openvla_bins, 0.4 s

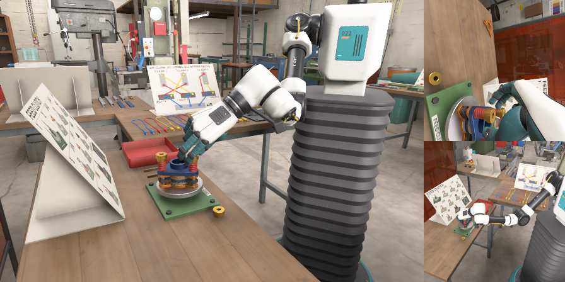R -43 33 659, -50 63 59, -58 26 -77, 41, tips 14 19 124, 24 75 125, 6 75 125, -10 41 60, -22 40 54. Base. Camera 373, 1 -95 -33

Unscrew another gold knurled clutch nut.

128 128 128 128 128 128 104 128 128 128 128 126 128 128 128 128 128 127 133 128 128 130 128 128 128
